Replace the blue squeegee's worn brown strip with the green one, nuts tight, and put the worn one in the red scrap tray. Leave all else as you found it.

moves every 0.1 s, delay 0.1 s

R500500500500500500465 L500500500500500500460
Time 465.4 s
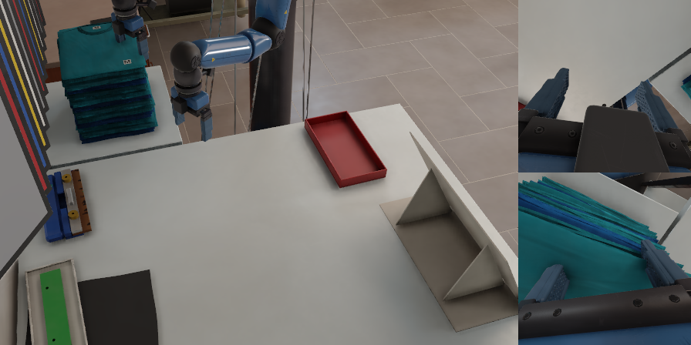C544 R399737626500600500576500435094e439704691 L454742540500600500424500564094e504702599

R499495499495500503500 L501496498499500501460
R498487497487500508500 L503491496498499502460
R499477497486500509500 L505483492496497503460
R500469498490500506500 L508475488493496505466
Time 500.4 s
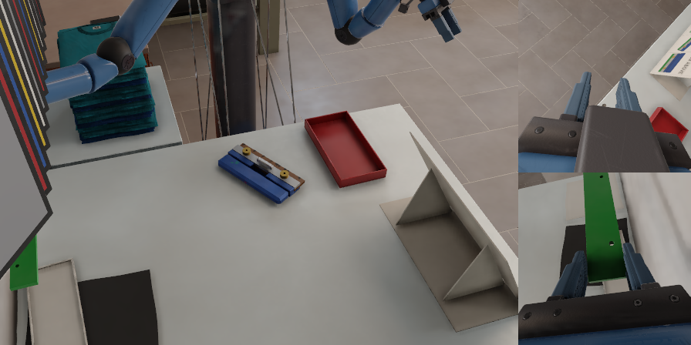C544 R373719452525557422405500469049e406696560 L637707603555571456437500422037e571733656

R538525522500494500500
R540526523500495499500
R540526524499495499500
R540527526499494500500
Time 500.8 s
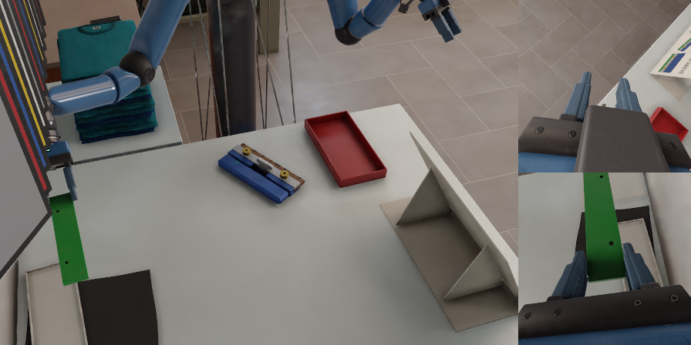C544 R390731462531557424408500462049e416713569 L637707603555571456437500422037e571733656

R539526527500494500500
R538526527500494499500
R538526529499494499500
R537525531499494500500
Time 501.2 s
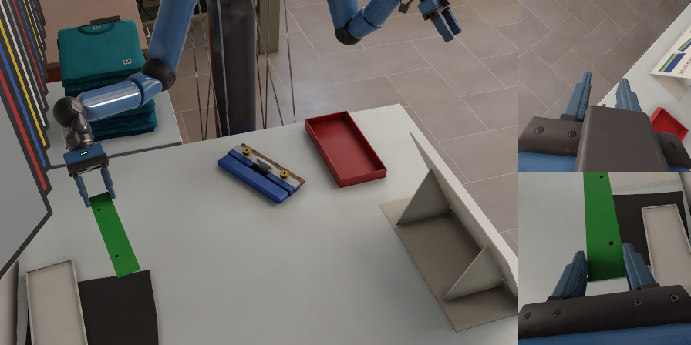C544 R408743474538557427411500454049e427725581 L637707603555571456437500422037e571733656

R536524533500494500500
R535524533500495499500
R535524533500495499500
R534524533500494500500
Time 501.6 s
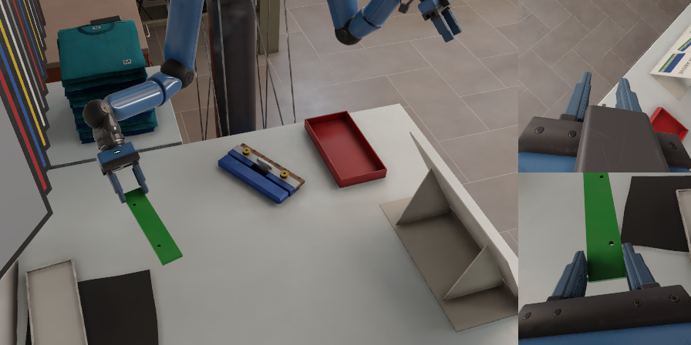C544 R424754489544557430415500447049e437734595 L637707603555571456437500422037e571733656

R534524533499494500500
R535524534499494499500
R535524534500494499500
R534524534500495500500
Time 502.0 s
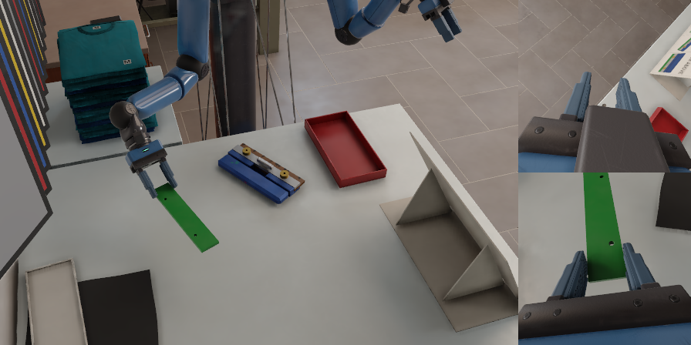C544 R439765504550557435421500439049e447738611 L637707603555571456437500422037e571733656

R534523533500495500500
R532523531500495499500
R525525524499496499500
R516527516499497500500
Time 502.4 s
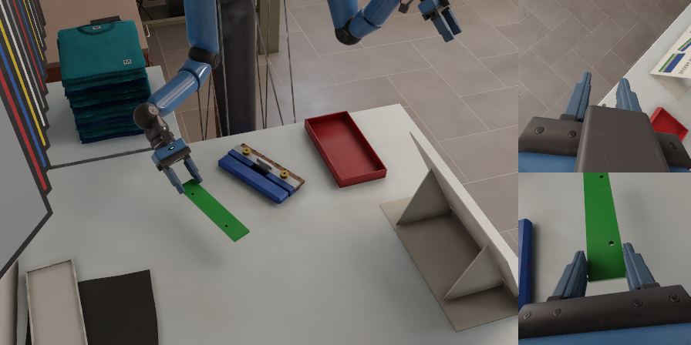C544 R454776518554557438425500434049e455739625 L637707603555571456437500422037e571733656

R508527508
R502525503
R499519500
R499512500
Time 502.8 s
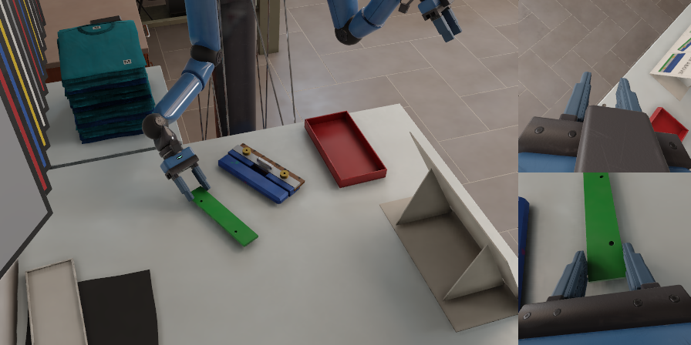C544 R457788521556557439427499432049e456739629 L637707603555571456437500422037e571733656

R500505501
hold
hold
R500500500500500500511
hold
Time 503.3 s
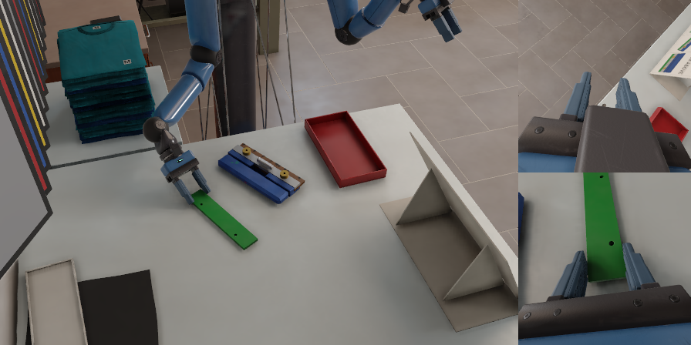C544 R457790522555557439427499432049e456739628 L637707603555571456437500422037e571733656

R500500500500500499500
hold
hold
hold
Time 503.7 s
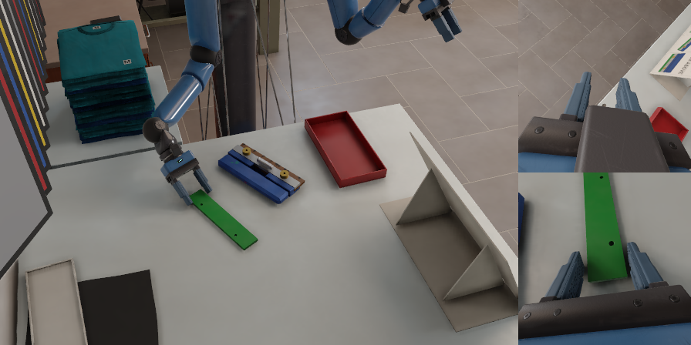C544 R457790521556557440427500432060e456739628 L637707603555571456437500422037e571733656

R500495500 L497501498500502500500
R500487500 L491504495501506501500
R501477501501500501500 L483508491502513502500
R502468502 L475512486503520503500
